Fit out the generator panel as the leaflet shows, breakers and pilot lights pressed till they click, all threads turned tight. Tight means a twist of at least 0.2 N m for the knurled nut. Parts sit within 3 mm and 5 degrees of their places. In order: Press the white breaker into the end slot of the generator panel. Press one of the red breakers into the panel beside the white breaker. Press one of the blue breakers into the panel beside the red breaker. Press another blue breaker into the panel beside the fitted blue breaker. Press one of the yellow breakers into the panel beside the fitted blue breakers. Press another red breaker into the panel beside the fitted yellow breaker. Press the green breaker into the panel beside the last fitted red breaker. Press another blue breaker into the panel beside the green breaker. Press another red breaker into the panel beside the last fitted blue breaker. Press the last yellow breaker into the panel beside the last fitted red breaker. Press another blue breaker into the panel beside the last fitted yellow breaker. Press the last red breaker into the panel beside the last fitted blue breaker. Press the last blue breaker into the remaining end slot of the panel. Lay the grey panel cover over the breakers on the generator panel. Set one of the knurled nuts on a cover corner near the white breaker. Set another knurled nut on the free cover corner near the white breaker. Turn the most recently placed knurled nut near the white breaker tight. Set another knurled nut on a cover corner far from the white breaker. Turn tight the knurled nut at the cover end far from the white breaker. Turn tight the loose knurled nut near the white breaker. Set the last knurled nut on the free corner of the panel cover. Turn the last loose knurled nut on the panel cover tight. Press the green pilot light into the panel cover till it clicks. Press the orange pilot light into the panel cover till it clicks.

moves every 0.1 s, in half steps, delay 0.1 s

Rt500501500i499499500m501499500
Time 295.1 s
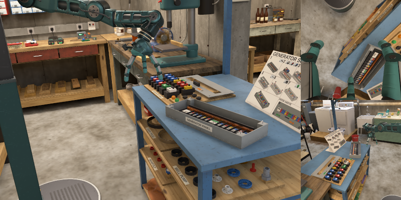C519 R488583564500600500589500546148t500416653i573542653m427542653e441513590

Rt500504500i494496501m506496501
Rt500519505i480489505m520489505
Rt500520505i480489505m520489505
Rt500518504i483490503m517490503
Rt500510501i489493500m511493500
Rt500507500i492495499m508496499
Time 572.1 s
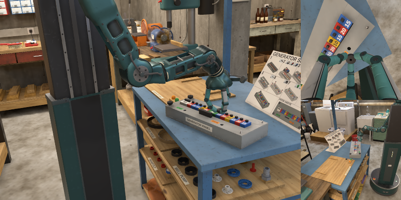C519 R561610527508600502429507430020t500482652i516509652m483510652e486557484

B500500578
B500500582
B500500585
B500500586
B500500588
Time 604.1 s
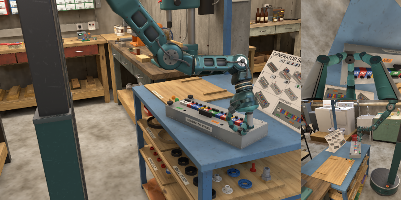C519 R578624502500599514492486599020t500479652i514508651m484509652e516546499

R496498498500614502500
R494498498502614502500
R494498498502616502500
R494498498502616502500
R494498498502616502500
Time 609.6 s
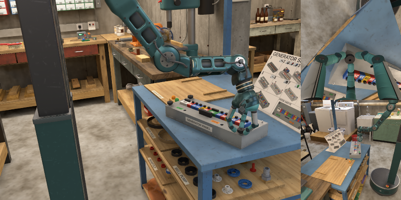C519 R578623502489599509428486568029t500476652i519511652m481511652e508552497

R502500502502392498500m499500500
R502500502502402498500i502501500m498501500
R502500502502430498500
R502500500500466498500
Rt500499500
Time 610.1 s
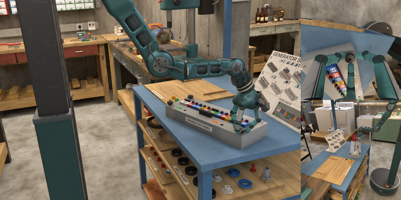C519 R578623502486599500401486505031t500476652i520512652m479512652e504554494

Ri501501501m499501501
hold
Rt500504500i497498500m503498500
R498500500500504500500i496497500
R498500500500508500500t500504500i496497500m504498500
R500500500500512502500t500499500i496498500m504498500
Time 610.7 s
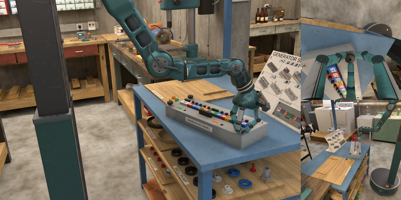C519 R578623502486599501401486507026t500478652i518510653m482510652e504554494

R500502500500526502500i496497500m504498500
R498500500500546500500i495497500m502499500
R498500500500570500500t500506498i494497497m506497497
R500500498500594500500t500513495i487492492m514492492
R500500498500610500500t500517493i483490489m518489489
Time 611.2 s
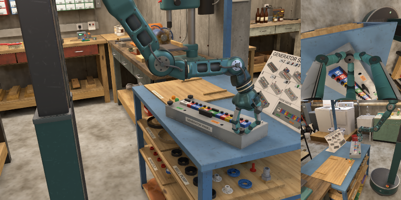C519 R578624502488599508417485553022t500477652i514508652m484509652e506553496

R500500498500614500500t500517492i482489488m520488488
R498498498500614500500t500518492i480488487m522487486
R498498498498614500500t500519491i479488486m523486485
R498498498498616502500
R496498498500614502500t500518491
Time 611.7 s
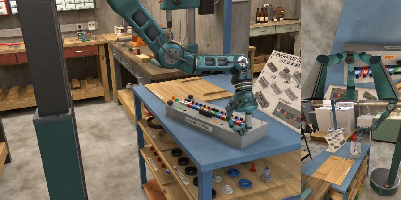C519 R578624502501599514503486599020t500479652i514508652m484509652e516546499

R496498498502614502500
R496498498502614502500
R494498498502614502500
R494498498500614502500
R494498498502616502500
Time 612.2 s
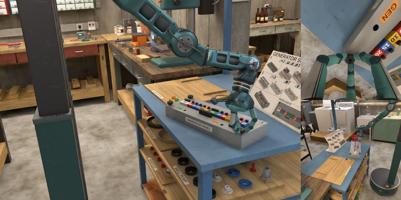C519 R579624503513599506586485549020t500480651i514508652m484509652e526537498

R494498498502616502500
R494498498502616500500
R492498500502616500500
R492498500502616500500i477488485
R494498500504614500500
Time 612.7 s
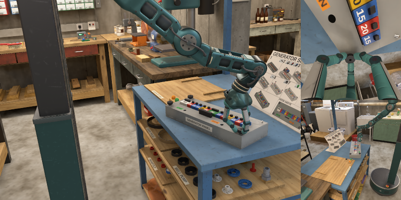C519 R579624502513599491586485452020t500480651i515508652m484509652e525539494

R494498502504614500500
R494498502502616500500
R494498502502616498500
R494498502502616498500
R496498502502616498500
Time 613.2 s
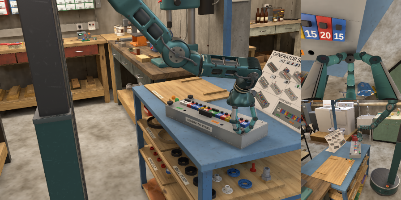C519 R579624502500599485503485401020t500479652i515508652m485509652e515547491

R496498502500616498500
R496498502500616498500
R496498502500614498500
R498498502500608498500i477488485
R498498502500600496500i477488485
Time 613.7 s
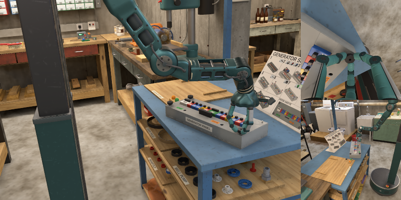C519 R578624502487599492418484445020t500479652i514508652m485509652e506553492

R500496502500572496500i477488485
R500496502500534498500i478489485
Ri478488485
Ri478489485
Rt500518492i479489487m521488486
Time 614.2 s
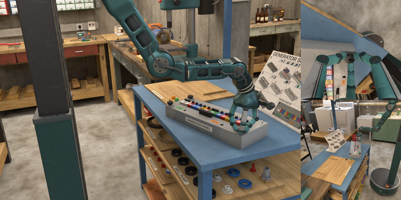C519 R578624502486599496404485474020t500479652i514508652m485509652e505554493

R500496504500494498500t500509497i489495495m511494495
R500496504500484498500t500499500i500500501m500500501
R500498504500466498500i501500500m499500500
R500498504500448500500t500499499i501501499m499501499
R500498502500424500500t500499499i501501498m498501499
R500498502502402500500t500498500i501501499m497501500
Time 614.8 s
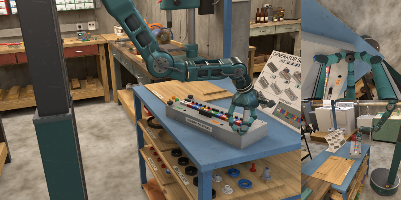C519 R578624502487599492416485449025t500476652i517510652m483510652e506553492

R500500502502388500500
R500498502502384500500t500499500
R500498502502384500500t500501500
R500498500502384500500t500502500
R500500500500384500500t500502500
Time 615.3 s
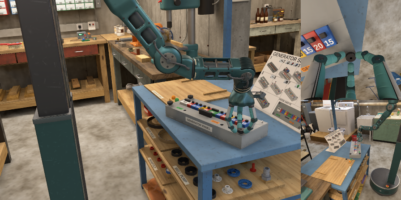C519 R578623502500599486498486401030t500475652i520511652m481511652e515548491

R500500500500384500500i498499499
R498500500500384500500
R498498500500384500500i497499499
R498498500500384502500
R498500500500384502500
